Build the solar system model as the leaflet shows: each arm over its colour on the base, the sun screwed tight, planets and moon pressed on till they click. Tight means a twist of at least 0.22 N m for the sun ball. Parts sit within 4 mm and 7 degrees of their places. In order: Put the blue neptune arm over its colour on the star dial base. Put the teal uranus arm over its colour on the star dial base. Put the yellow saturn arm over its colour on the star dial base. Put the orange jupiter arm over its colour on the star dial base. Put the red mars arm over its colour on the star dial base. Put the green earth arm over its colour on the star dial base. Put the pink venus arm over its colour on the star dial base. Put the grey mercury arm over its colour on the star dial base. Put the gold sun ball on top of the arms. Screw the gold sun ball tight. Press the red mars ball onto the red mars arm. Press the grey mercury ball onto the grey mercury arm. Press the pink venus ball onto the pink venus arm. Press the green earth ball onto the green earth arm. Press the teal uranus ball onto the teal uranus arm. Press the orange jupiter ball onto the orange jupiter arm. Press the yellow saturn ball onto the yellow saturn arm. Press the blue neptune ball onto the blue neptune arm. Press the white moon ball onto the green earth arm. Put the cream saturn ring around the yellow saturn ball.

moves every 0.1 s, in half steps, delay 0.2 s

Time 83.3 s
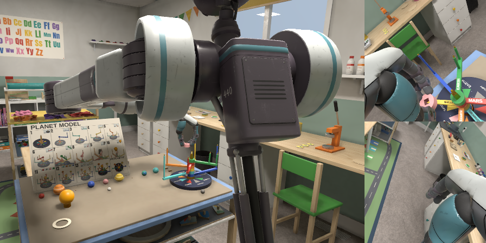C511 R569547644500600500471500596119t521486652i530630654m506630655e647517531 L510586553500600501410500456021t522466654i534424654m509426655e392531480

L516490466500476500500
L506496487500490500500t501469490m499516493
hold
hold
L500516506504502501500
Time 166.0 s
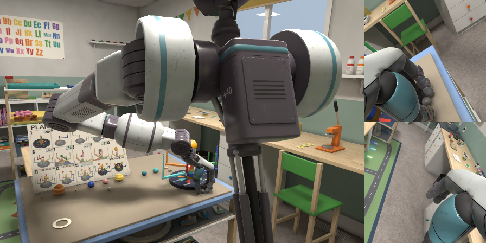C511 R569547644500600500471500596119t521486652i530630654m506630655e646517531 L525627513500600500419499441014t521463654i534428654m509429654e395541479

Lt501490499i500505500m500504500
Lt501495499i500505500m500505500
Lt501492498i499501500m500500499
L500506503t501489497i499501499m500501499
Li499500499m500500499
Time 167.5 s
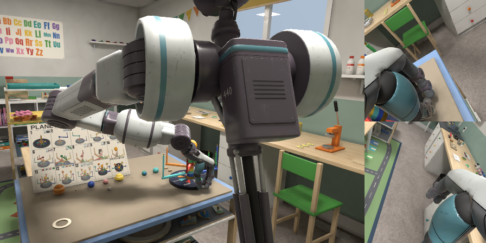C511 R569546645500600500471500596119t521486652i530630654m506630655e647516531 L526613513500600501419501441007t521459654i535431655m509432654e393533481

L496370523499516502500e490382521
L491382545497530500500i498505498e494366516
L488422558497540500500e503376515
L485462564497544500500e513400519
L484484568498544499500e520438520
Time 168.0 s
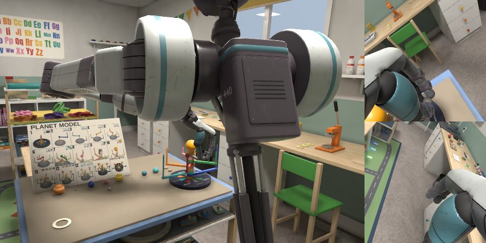C511 R569546644500600500471500596119t521486652i530630654m506630655e646516531 L524583520500600501410500457007t521459654i534431655m509432654e391504485

L487492565497540497500e517480517
L490508552498534499500e515514516
L493522533498524499500e512528513
L497518516
hold
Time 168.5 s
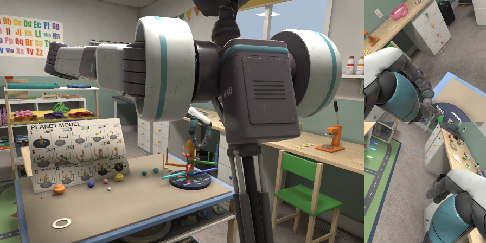C511 R569547645500600500471500596119t521486652i530630654m506630655e647517531 L521583534500600500401500488007t521459654i534431655m509432654e395500489

hold
hold
hold
hold
L499500502
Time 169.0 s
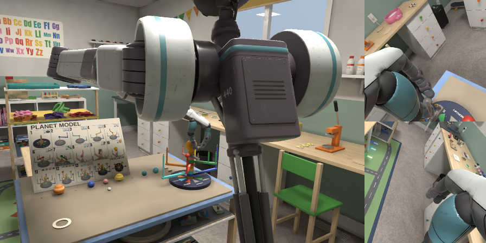C511 R569546644500600500471500596119t521486652i530630654m506630655e647517531 L521584535500600500401500489007t521459654i534431655m509432654e395500489

hold
hold
hold
L499508492
L500514484
L500516487
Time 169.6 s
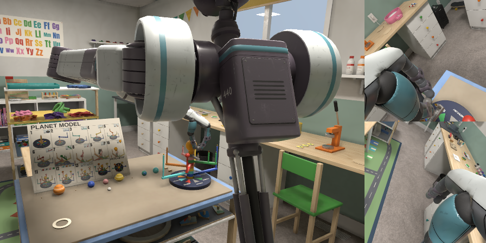C511 R569547644500600500471500596119t521486652i530630654m506630655e647517531 L520584535500600500401500489007t521459654i534431655m509432654e395500489

L500512497
L500510500
L500510500
hold
hold
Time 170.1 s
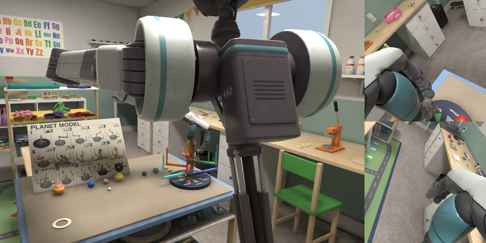C511 R569547644500600500471500596119t521486652i530630654m506630655e647517531 L520587533500600500401500489007t521459654i534431655m509432654e395502489

hold
hold
Li499506498m500504499
L500502500t502485496i498509497m499506497
L500508500t503480495i498511496m499509496
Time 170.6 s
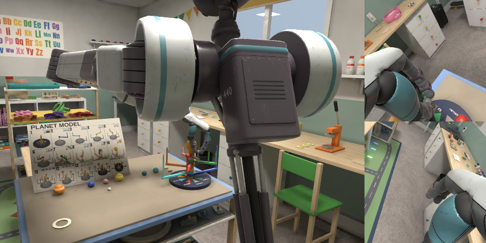C511 R569547644500600500471500596119t521486652i530630654m506630655e647517531 L520588533500600500401500489007t521459654i534431655m509432654e395502489

L498514499t503480494
L500516500t502483495i498509496m500506497
L500520500t502481494i497509496m500506497
L500520500t503480494i497510496
L498516499t503479494i498508498
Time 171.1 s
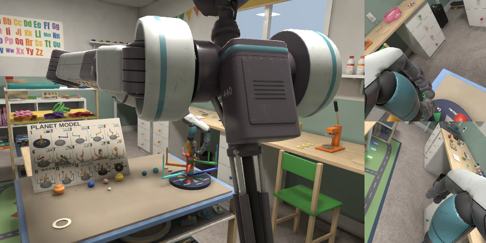C511 R569546644500600500471500596119t521486652i530630654m506630655e646517531 L520589533501600500401501489005t521459654i534433654m509434653e395504489

L498510499i498508497e502496501
L498504499
L498498499
L500492497
L501492498
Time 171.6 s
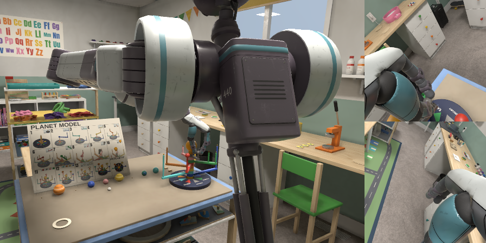C511 R569547644500600500471500596119t521486652i530630654m506630655e647517531 L520589533500600500401500489005t521458654i534432655m509434653e395503489

L501492498
hold
hold
Lt501485496i498508498m499506498
Lt500495499i499503499m500502499
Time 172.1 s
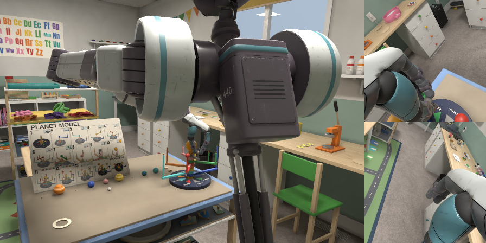C511 R569547645500600500471500596119t521486652i530630654m506630655e646517531 L520589533500600500401500489004t521457654i534431655m509434654e395502489

Lt500501500i500499500m500499500
hold
Li500499500m500499500
Lt500501500i500499500m500499500
Lt500503500i500497500m500497500
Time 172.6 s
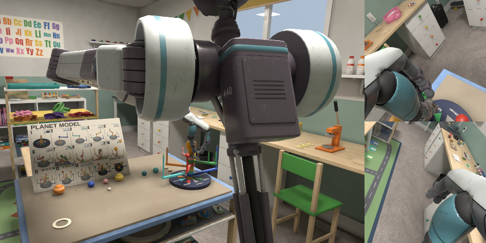C511 R569547644500600500471500596119t521486652i530630654m506630655e647517531 L520588533500600500401500489008t521459654i534430655m509432654e395502489

Lt501506499i500493500m500491500
Lt501507499i500491500m500485500
Lt500504499m500490500
Lt500501500
Lt500499500
L500496500
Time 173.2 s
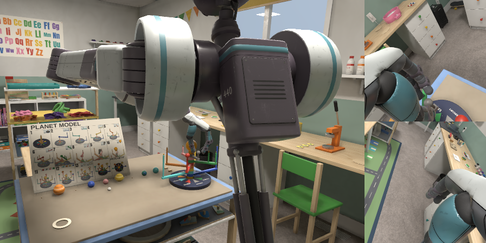C511 R569547644500600500471500596119t521486652i530630654m506630655e647517531 L520588533500600500401500489026t521466653i534420655m509419654e395502489

L500476500
L496452499500498500500
L477426499500484500500e475446474
L456416496502466501500t500501500i500498500m500499501
L432444497502446501500t500504500i500495500m500496501
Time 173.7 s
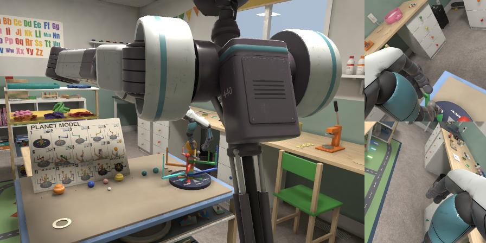C511 R569547645500600500471500596119t521486652i530630654m506630655e647517531 L520581533500600500401500487025t521465653i534420655m509419654e392496487

L417490495500432500500e431512417
L406520496498424499500e426576408
L396530498500416500500e433582406
L389532500502410501500
L388534496500408503500
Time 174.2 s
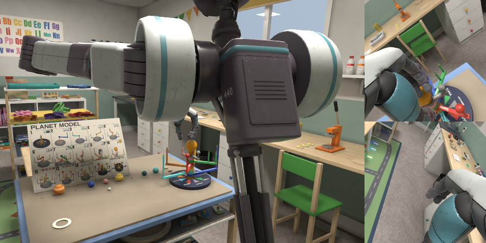C511 R569547644500600500471500596119t521486652i530630654m506630655e647517531 L500574532501600499423500436033t521468653i534415655m509415655e376500465

L387538493500408503500
L386544495502406504500e477540446
L385550496502406504500e487536463
L385556499502406504500e494538476
L385564496499406504500e499544486
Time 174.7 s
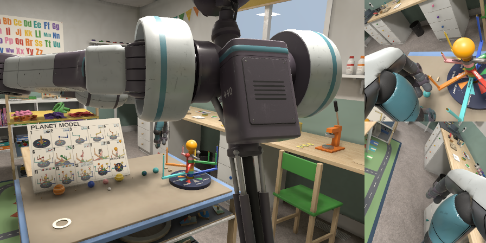C511 R569546644500600500471500596119t521486652i530630654m506630655e647517531 L470583531502600500496500400033t521469653i534415655m509415655e367511447

L385568496499406504500e504544495
L386572495499408504500e507542501
L386574495498408506500e509532511
L388572496498408506500e511528515
L390570496499410504500e512534513
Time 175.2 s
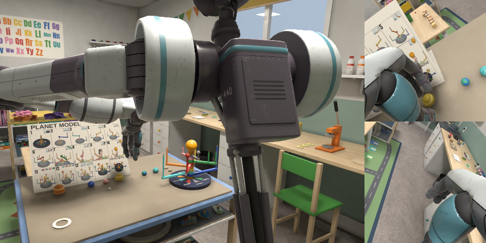C511 R569547644500600500471500596119t521486652i530630654m506630655e647517531 L440600530502600501571499430033t521469653i534415655m509415655e367521444

L406562496497422503500e511534512
L430546496497442503500
L459528499497464503500
L481516497497484503500
hold
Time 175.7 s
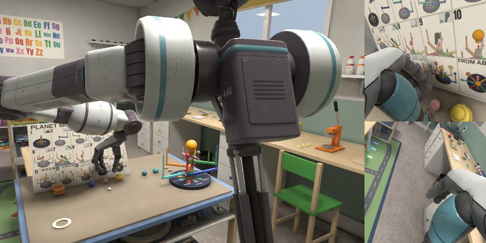C511 R569547645500600500471500596119t521486652i530630654m506630655e647517531 L415615529501600501600499492033t521469653i534415655m509415655e369527445

hold
hold
L502516501
L503532503
L502540501
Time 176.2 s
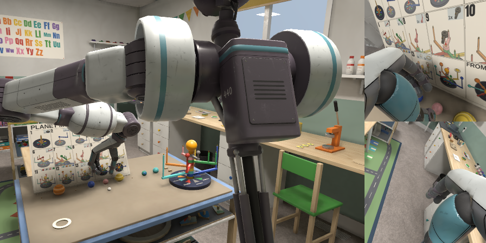C511 R569547644500600500471500596119t521486652i530630654m506630655e647517531 L415615529500600500600500494033t521469653i534415655m509415655e370528446

L502538501
L500534500e506510505
L501528498e503506505
L500514500
hold
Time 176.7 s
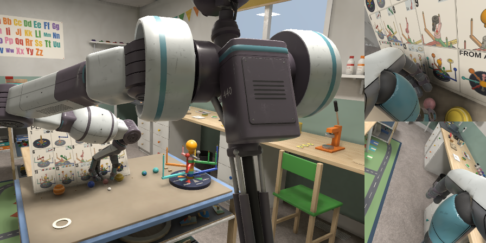C511 R569546645500600500471500596119t521486652i530630654m506630655e647517531 L415625529500600500600500493033t521469653i534415655m509415655e371532448

hold
Lt500495500i500505500m500505500
Lt500493500i500507500m500506500
Li500507500m500506500
Lt500495499i500507499m500507499
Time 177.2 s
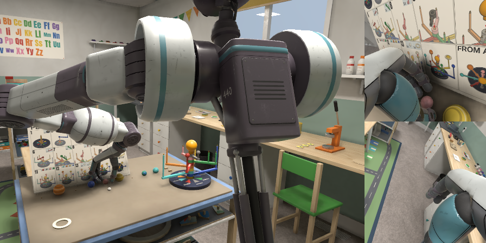C511 R569547644500600500471500596119t521486652i530630654m506630655e647517531 L415626529500600500600500493026t521465654i534419655m509419655e371532448

Lt500495500i500507500m500506500
Lt500501500i500506500m500506500
Lt500501500i500503500m500500499
Lt500496499i499501499m500502499
Lt501491498i499501499m500502499
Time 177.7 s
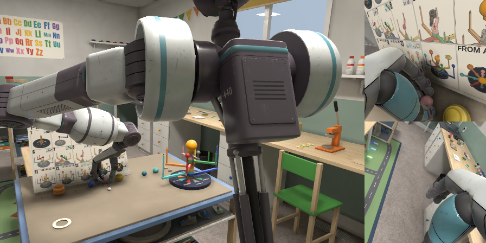C511 R569547644500600500471500596119t521486652i530630654m506630655e647517531 L415626529500600500600500494016t521463654i534427655m509425655e371532448

Lt500494498i499500499m500502499
Lt500494499i500502499m500503499
Lt500496499
hold
hold
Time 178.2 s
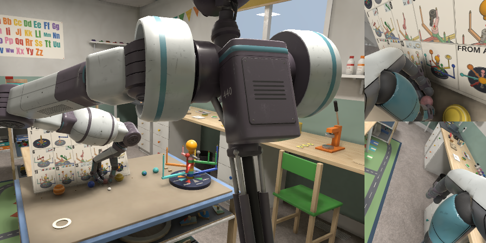C511 R569547644500600500471500596119t521486652i530630654m506630655e647517531 L415626529500600500600500493015t522461653i534426655m509425655e371532448

L500482500
L509460502500506500500t500495499
L536438513500528500500t500494499
L567430526500554500500e497462513
L592424537500572500500e500456521
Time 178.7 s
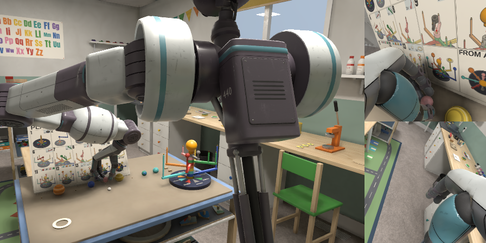C511 R569547644500600500471500596119t521486652i530630654m506630655e647517531 L418619530500600500599500485015t522461653i534426654m509425655e371530448

L605424540500582500500t500494498i499503499m499504498e500454524
L610428541498586499500e502460523
L611428542500588497500e502458523
L614428545501590496500e505456522
L615436543501592496500e509458526
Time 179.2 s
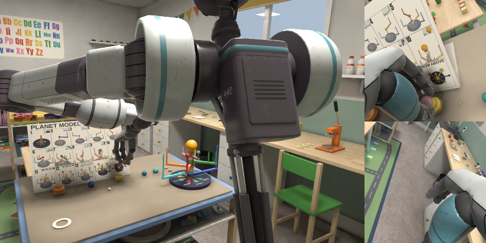C511 R569547645500600500471500596119t521486652i530630654m506630655e647517531 L445599541499600499564500423015t522461653i534427654m509425654e371518454

L619440546501594496500e514458533
L621450546500596497500e519460542
L624456548500596497500e527458555
L623462550500596494500e538458564
L617470548500592494500e547462569
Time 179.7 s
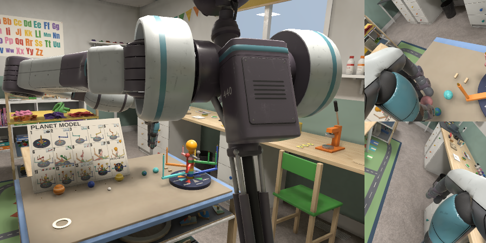C511 R569547644500600500471500596119t521486652i530630654m506630655e646517531 L476585552498600500485499401015t522461653i534427654m509425654e377507466

L608480543500586494500e555454574
L585498533500566494500e552464565
L556516524500542494500e538490545
L528518513501522496500
hold
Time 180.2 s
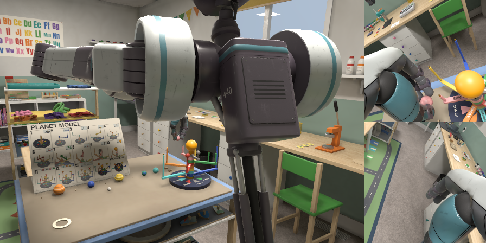C511 R570547644500600500471500596119t521486652i530630654m506630655e647517531 L501582562499600500427499431015t522461653i534427654m509425654e389498483

hold
L498502499
L500502500498500499500
hold
L503504497
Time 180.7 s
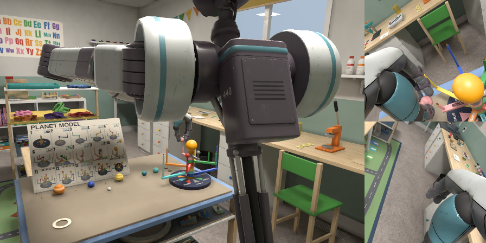C511 R569546644500600500471500596119t521486652i530630654m506630655e647517531 L502583562500600501425501434015t522461653i534427654m509425654e390499484

L506510490
L510514485
L509514489t499494499
L504514495
L500514500
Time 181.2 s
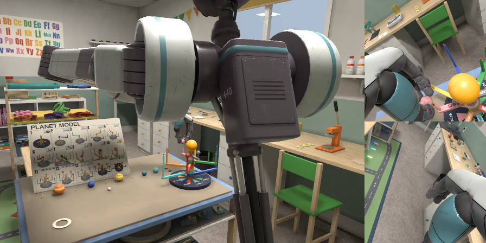C511 R569547644500600500471500596119t521486652i530630654m506630655e647517531 L503585560500600500425500434015t522461653i534427654m509425654e390501484

L499512502
L500506500
hold
hold
hold
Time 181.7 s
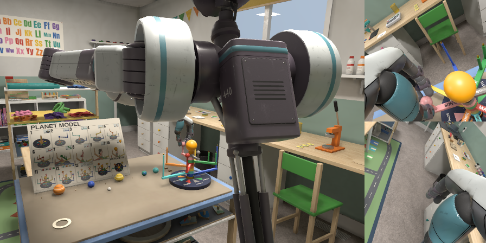C511 R569547644500600500471500596119t521486652i530630654m506630655e647517531 L503588560500600500425500434015t521461653i534427654m509426654e390502485

Lt500487496i499504499m500505498
L500508500t501480494i499508498m500509497
L500514500t501476492i498510497m500511496
L500520500
L500524500
L500524500499500502500t503477492i498510496m499511495
